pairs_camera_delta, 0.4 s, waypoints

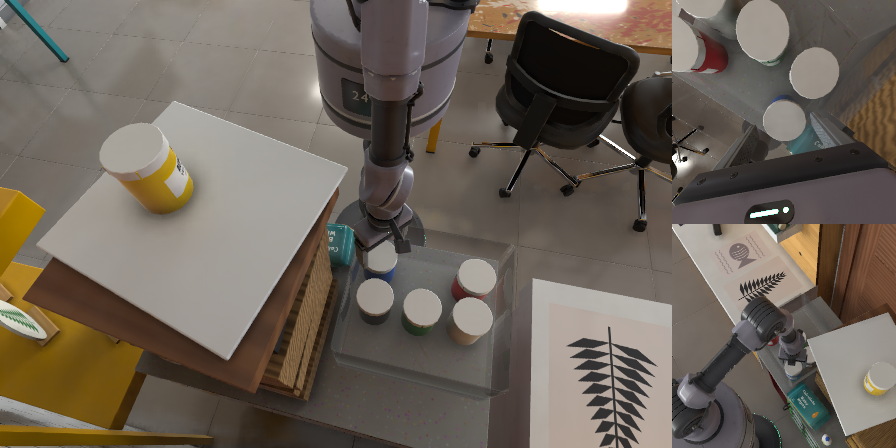R 101 57 880, 8 47 88, -82 53 -22, 88. Camera 1841, -7 -48 -87

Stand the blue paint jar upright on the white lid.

position x=+4 y=+26 z=+46 rotation rx=-0.5 ry=-0.1 rz=+0.1
